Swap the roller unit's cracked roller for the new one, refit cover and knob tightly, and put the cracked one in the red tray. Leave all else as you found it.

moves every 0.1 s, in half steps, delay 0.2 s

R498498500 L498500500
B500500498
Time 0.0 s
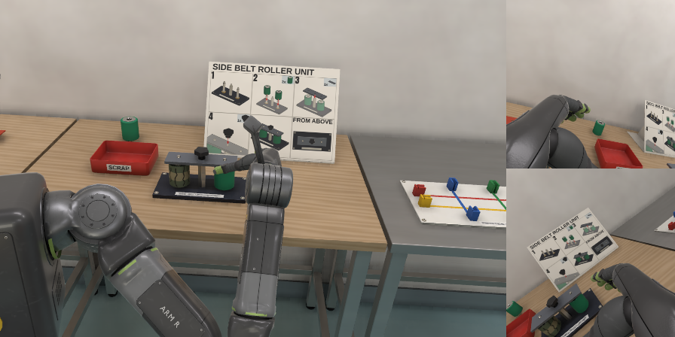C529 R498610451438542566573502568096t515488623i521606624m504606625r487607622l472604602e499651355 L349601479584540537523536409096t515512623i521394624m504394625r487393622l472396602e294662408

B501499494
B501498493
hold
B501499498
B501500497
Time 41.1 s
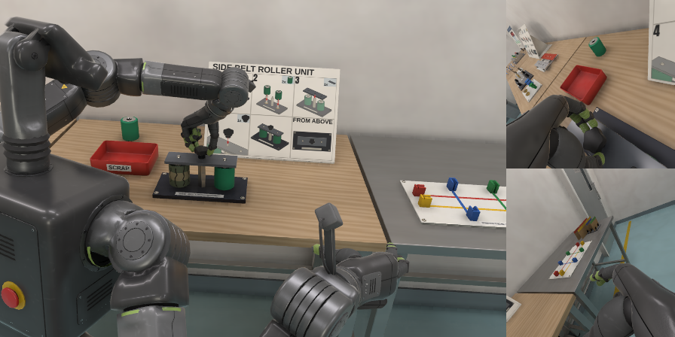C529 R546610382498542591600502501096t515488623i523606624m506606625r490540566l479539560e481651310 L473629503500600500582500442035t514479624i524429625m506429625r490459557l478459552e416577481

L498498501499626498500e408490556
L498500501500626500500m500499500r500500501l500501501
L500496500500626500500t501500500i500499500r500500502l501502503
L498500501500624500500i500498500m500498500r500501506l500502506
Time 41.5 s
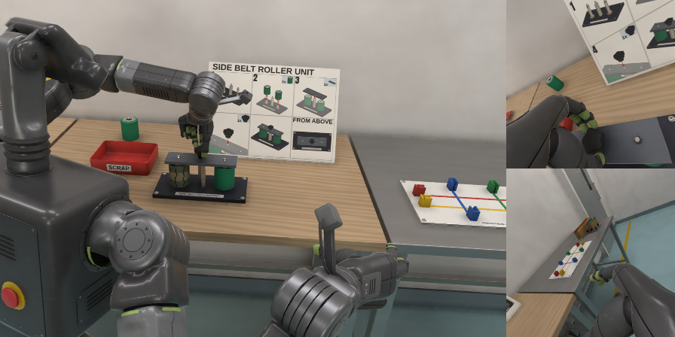C529 R545609382498542591600502501096t515488623i523606624m506606625r490540566l479539560e481651310 L473629503500600500515500401035t514479624i524430625m506429625r490459557l478459552e399575492

L498500501499624498500
L497500502499624498500r500500503
L497500502499622498500r500500502l501500502e419552533
L499500503500616500500r500500502
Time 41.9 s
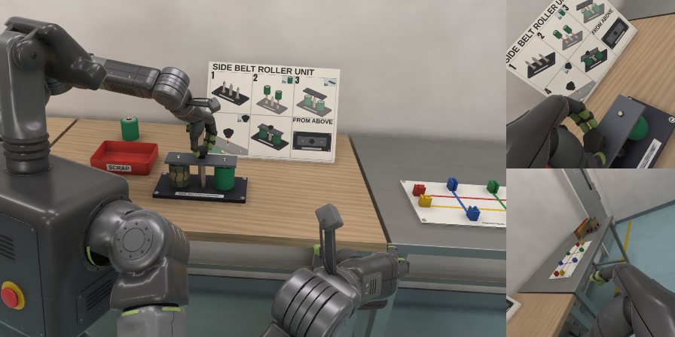C529 R545610382498542591600502501096t515488623i523606624m506606625r490540566l479539560e481651310 L473629503500600500439500421037t514479624i524428625m506427625r490460563l478461557e380581501

L500500504499612498500l500500502
L500502504499606498500r500500502l500500501
L499500505497604499500
L499500503498604501500t500497500i500503500m500504500e536568506
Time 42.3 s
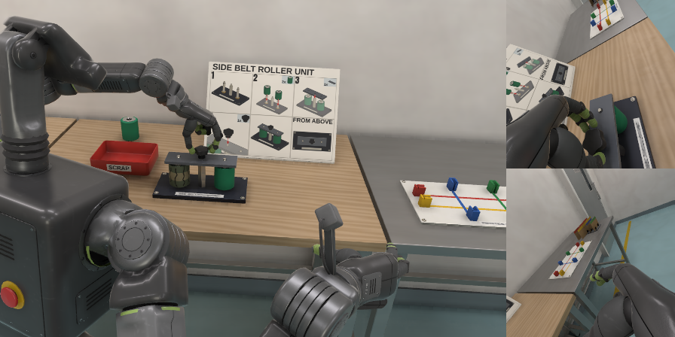C529 R546610382498542591600502501096t515488623i523606624m506606625r490540566l479539560e481651310 L473629503500600501402500483037t515479624i524428625m506427625r490460565l479461559e371591505

L500500500500610500500t500496500i500504500m500505500
L500502500500608500500m500505500
L498500501499578498500t500499500i500499500m501500500
L498500501500530500500t501487497i499504499m500505498r500500499l500500499
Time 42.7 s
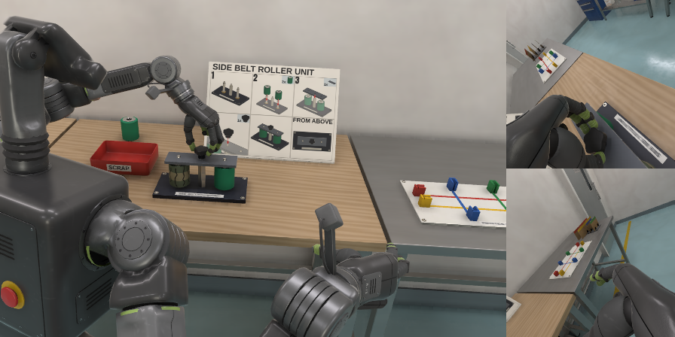C529 R546610382498542591600502501096t515488623i523606624m506606625r490540566l479539560e481651310 L473629503500600500413500549031t515478624i524431625m506431625r490460566l479461559e380602506

L498500501500464500500t502471491i498512497m500512495r500500497l500500497
L498500501501414502500t504459483i498519494m499518492l501500497e438478510
L498498501500390500500t504461484m499516493r500500497
L500498500499390498500i498519494m499517493r500500497l501499497
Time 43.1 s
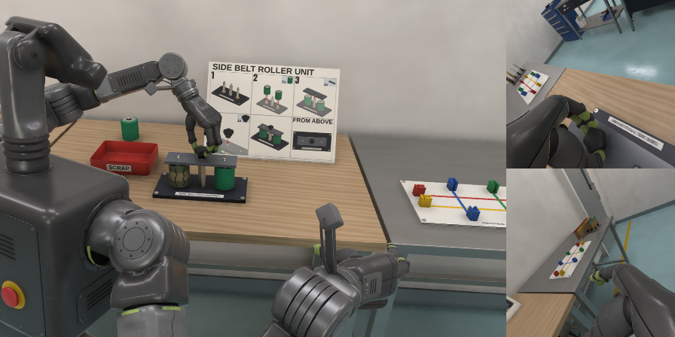C529 R546610382498542591600502501096t515488623i523606624m506606625r490540566l479539560e481651310 L473629503500600500409500541028t515475624i523432625m506433624r490460563l479461557e379602506

L500498500499392498500t504465486i498517495m499516494
L500498500499392498500t504469489i498514496m500514495r500500497
L500498500500388500500t504476493i498510498m500510497r500500497l500500498
L501498502500382500500t504482496i498507499m500507498l500500498
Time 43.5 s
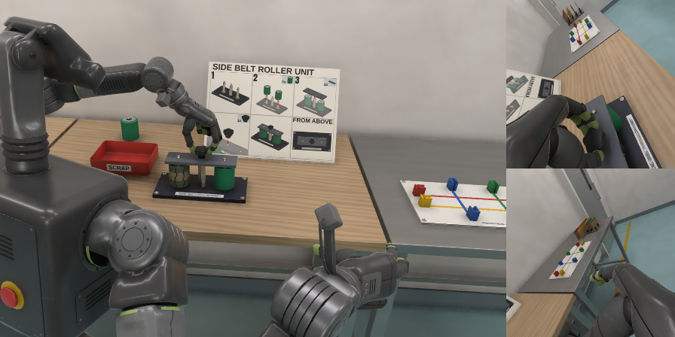C529 R545610382498542591600502501096t515488623i523606624m506606625r490540566l479539560e481651310 L473629503500600500404500472027t513475624i524433625m506433625r491460560l479460554e372593506

L503498501500376500500t504488497i499505499m500505498r499499497l500500498
L501498502500372500500t504491498i499503499m500503499l500499498
L501498502500372500500t505492498i500502499m500502499l500499499e604462460
L501498502500370500500t505489498i500503499m500504499r500498499
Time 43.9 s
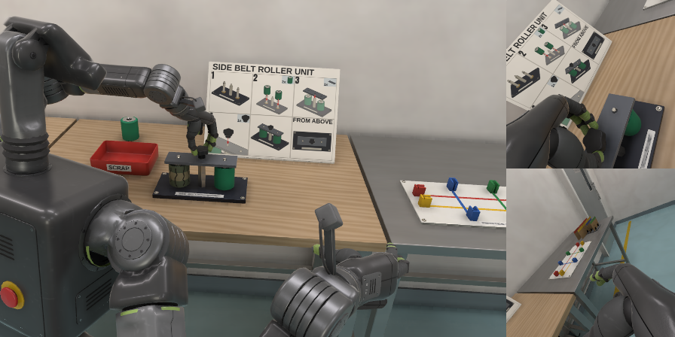C529 R545610382499542591600502501096t515488623i523606624m506606625r490540566l479539560e481651310 L473629503501600499451500413029t513476624i523432625m506433625r490459557l479460552e383584502

Re500500500 L500498500501372502500t506482496i499506499m500507498r500498500l500499500e610456438
L500500500499374503500t506474492i499511497m500511496e606472436
L501498502499372503500t504483496i499507498m500508497e604486432
L501500502498372501500t500498500i500501500m500501500r500501500l500501500e600498430
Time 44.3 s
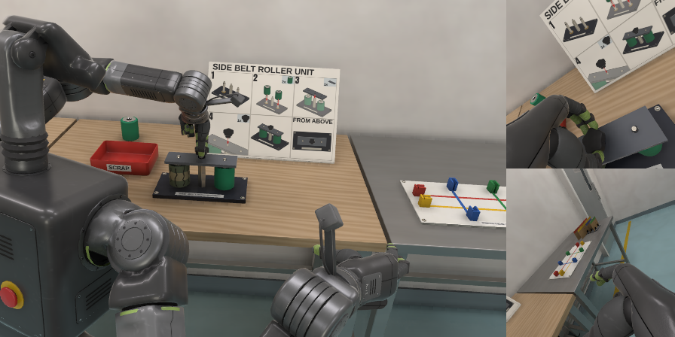C529 R545610381499542591600502501096t515488623i523606624m506606625r490540566l479539560e481651310 L473629503501600500530500405028t514475624i523432625m506432625r490457557l478459551e402578492

L501500502498388501500t500502500i500499500m500499500e588488425
L500498500500432500500t500503500i500498500m500499500
L500498500500472500500t501503500i500498500m500499500
Li500498500m500500499
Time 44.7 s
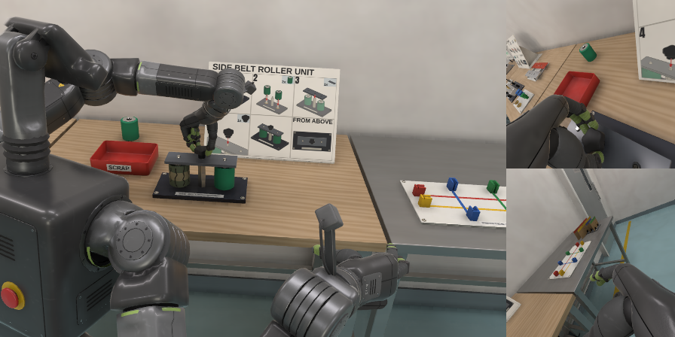C529 R546610382498542591600502501096t515488623i523606624m506606625r490540566l479539560e481651310 L473629503500600501584500446032t513477624i524431625m506429625r490458557l478459551e417576480

L497498499
hold
hold
L498500501498546501500e472502527
L498500501498592501500e435498551
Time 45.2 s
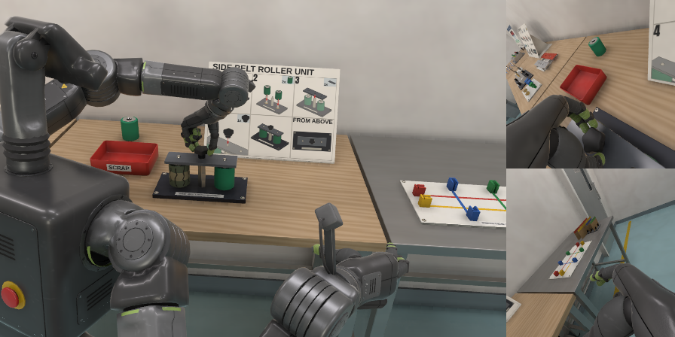C529 R546610382498542591600502501096t515488623i523606624m506606625r490540566l479539560e481651310 L473629503500600500585500448036t514479624i524429625m506429625r490458557l478459551e417576480

L497498502500624500500
L497496502499626498500m500501501
L498498501500626500500m500499501r500500501l501500501
L500500500500628500500t501500500i500499500r500501504
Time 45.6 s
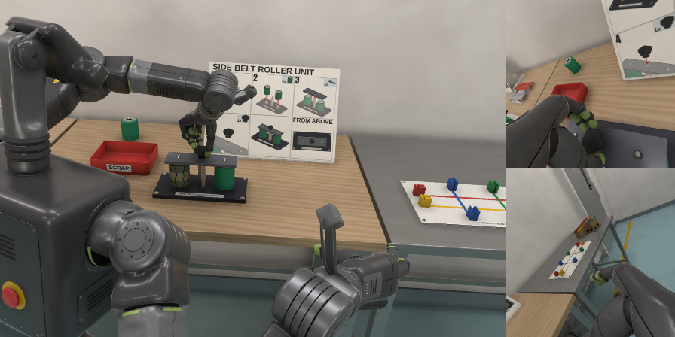C529 R545609382498542591600502501096t515488623i523606624m506606625r490540566l479539560e480651310 L473629503500600500544500410035t514479624i524429625m506429624r490458557l478459551e403575490

L499500498500628500500l501501505
L498500501498626501500i500499500m500499500r500501507l500501504
L497498502498624501500
L498500504499622498500r500500504l500500502
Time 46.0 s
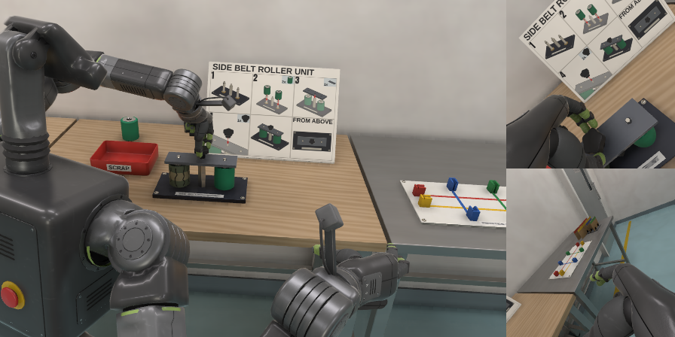C529 R546610382498542591600502501096t515488623i523606624m506606625r490540566l479539560e480651310 L473629503499600500463499407036t514479624i524428625m506428625r490459560l479460554e384578499

L497500502499616498500r500500502
L498500504499608498500l500500502
L499500503497606499500
L499500503497604499500l500500502
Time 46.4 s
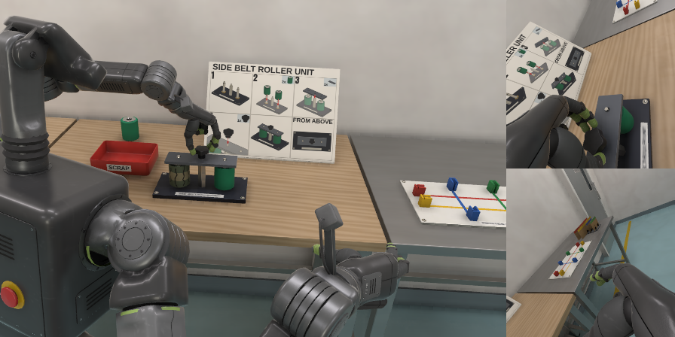C529 R545610382498542591600502501096t515488623i523606624m506606625r490540566l479539560e481651310 L473629503499600501409499459037t515479624i524428625m506427625r490460565l478461557e372589505

L499500503497608499500t500497500i500503500m500504500l501500502e539576507
L498500501499612498500t500495500i500504500m500505500
L498502501499612498500i500504500m500505500
L500500500499580498500t501496499i499500500m500501499
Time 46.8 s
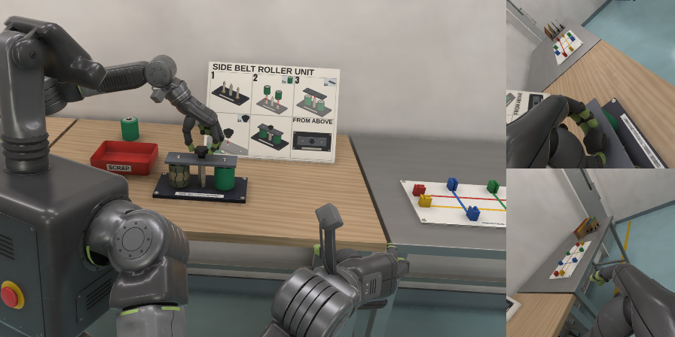C529 R546610382498542591600502501096t515488623i523606624m506606625r490540566l479539560e481651310 L473628503499600500404499527034t515478624i524429625m506429625r490460566l479461560e378602506

L500500500500536500500t501482495i499507498m500508497r500500498l500500498
L497498499501470502500t502467489i498514496m499513494r500500497
L498498501501418502500t503461484i498518494m499516493l501500497
L497498499500388500500t503463485i498517495r500500497
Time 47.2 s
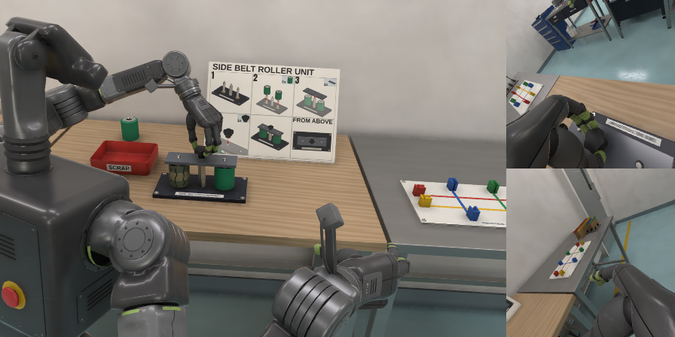C529 R546610382498542591600502501096t515488623i523606624m506606625r490540566l479539560e481651310 L473629503500600499423500564029t516476624i523432625m506433625r490460565l479461559e384604505

L500498500502386499500t504464486m500516494r500500497l501500498e439456504
L500498500502388499500t503468488i498516496m500515495r500500497l500500498
L500498500500390500500t503472490i498513496m500513495r500500497l500500498
L500498500499386498500t502480494i499509498m500509497r500500497l500500498e520456490
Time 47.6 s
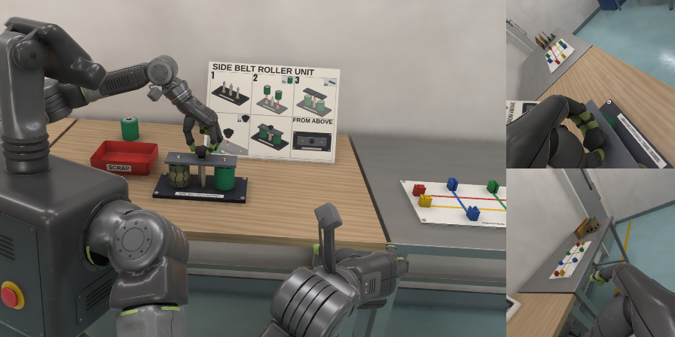C529 R545609382498542591600502501096t515488623i523606624m506606625r490540566l479539560e481651310 L473629503499600500400499502027t515475624i524432625m506433625r490460561l479461556e373597506

L500498500500380500500t502486497i499506499m500506498l500499498
L500498500500374500500t502490498i499503499m500504499r500499498l500499498
L500498500500370500500t503492498i499502499m500503499l500499498
L500498500501370502500t504493498e601460462
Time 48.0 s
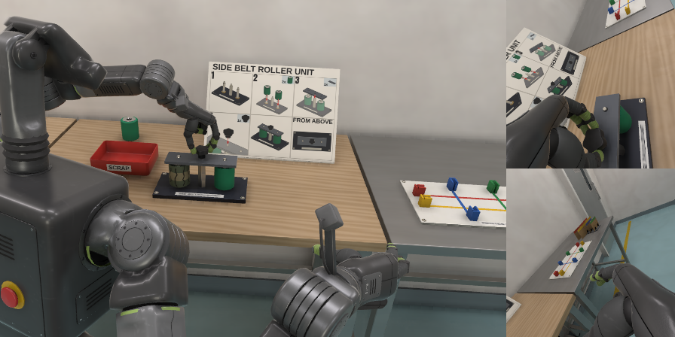C529 R546610382498542591600502501096t515488623i523606624m506606625r490540566l479539560e481651310 L473629503500600499425499434028t513476624i524432625m506432625r491460558l479460553e379589504

L500498500501370502500t504489498i499504500m500505499r499498499l500499499e612454449
Re500500500 L500498500501370502500t505482496i499508499m500508498r499498500e609442434
L498498501501370502500t505473492i499512497m500513496e606458431
L498498501501370502500t503482496i499508498m500509497e607486433
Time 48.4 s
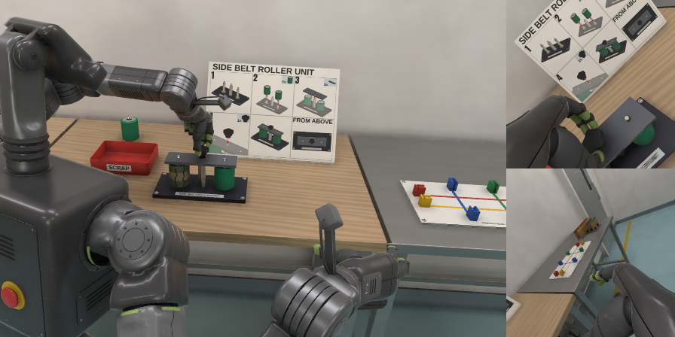C529 R546610382498542591600502501096t515488623i523606624m506606625r490540566l479539560e481651310 L473629503500600499498499400029t513476624i523432625m506432625r490458557l478459552e397581496

L498500501499370503500t500498499i500501499m500501499r500501500e600490425
L498498501498386501500t500502500i499498500m500499500e590480422
L500498500500430500500t500503500i500498500m500498500
L499496498500472500500t501503500i500497500m500498500
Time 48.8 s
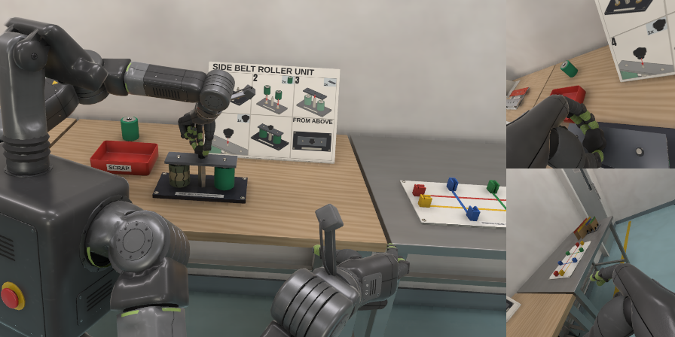C529 R546610382499542591600502501096t515488623i523606624m506606625r490540566l479539560e481651310 L473629503500600500572500431030t512476624i524432625m506431625r490458557l478458552e415576482

L497498499i500498500
hold
L498500501500502500500m500499500l500501501
L498500501498534501500t501500500i500499500r500502503l500500503e479502520
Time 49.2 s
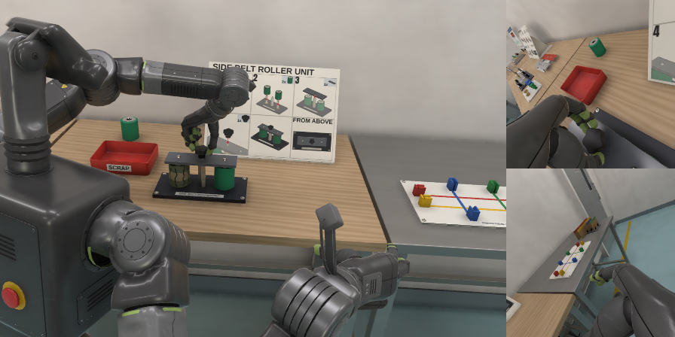C529 R545610382498542591600502501096t515488623i523606624m506606625r490540566l479539560e481651310 L473629503500600500585500447035t513479624i524429625m506429625r490459557l478458551e417576480

L498500501498574501500r500501506l500502505e452502543
L497500502500604500500t501500500l500501503e427504561
L497498502501610497500
L498498501501612497500r500500502l501500502e414480543
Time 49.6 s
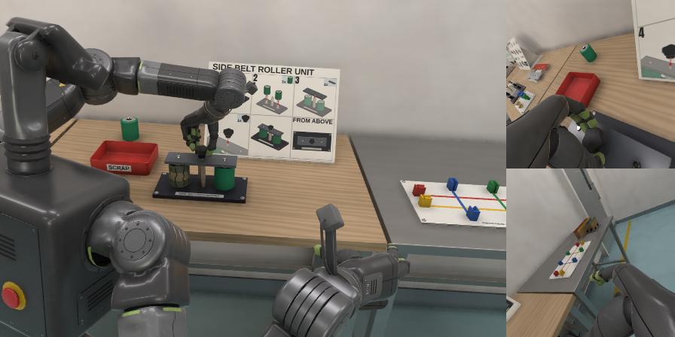C529 R546610382498542591600502501096t515488623i523606624m506606625r490540566l479539560e481651310 L473629503499600500566500425036t514479624i524428625m507428625r490460561l478460555e409576486

L500498500500612500500r500500502
L499498498500614500500r500500502e406508545
L497500499500614500500r500500502l500500502
L497500502500612500500
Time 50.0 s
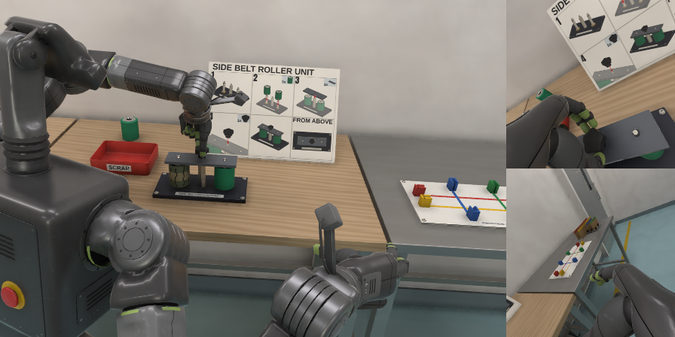C529 R546610382498542591600502501096t515488623i523606624m506606625r490540566l479539560e481651310 L473629503500600500499500400036t514479624i524428625m507428625r490460564l479460557e393575495

L498500504500612500500e413536534
L499500503497612499500l500501501
L499500503497614499500
L498502504497610499500
